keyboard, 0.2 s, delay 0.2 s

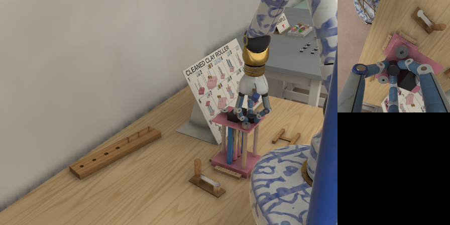R 226 590 1015, -1 100 1, -80 -1 60, 20, tips 0 -19 145, 16 8 145, -15 8 144. Base. Camera 785, -2 48 87, 100 5 0

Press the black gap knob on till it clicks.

> x4 thumb 0 -24 12 index 30 16 21 middle -30 15 20
